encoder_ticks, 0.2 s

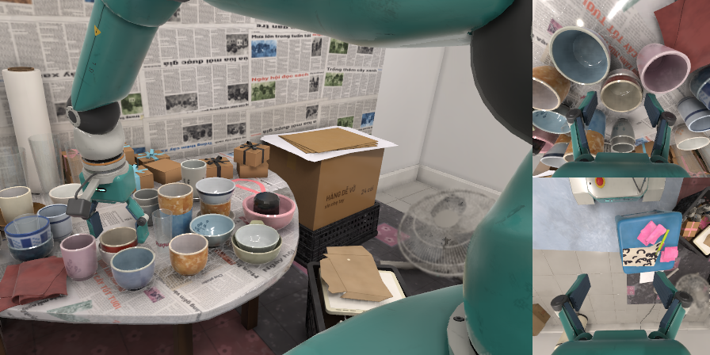R joints -31 41 104 -23 48 48, 439 10 666, 0 0 -100, 0 100 0, 96. L joints 100 54 65 16 37 -65, -16 756 443, 9 10 -99, -73 68 0, 75. Torso joints 291. Camera -156 153 803, 56 73 -38, 80 -59 5
1699,2520,3228,1782,2592,2599,96,3186,2666,2790,2229,2468,1313,75,291

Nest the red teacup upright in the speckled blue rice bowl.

1699,2520,3228,1782,2592,2599,96,3186,2666,2790,2228,2468,1313,55,291
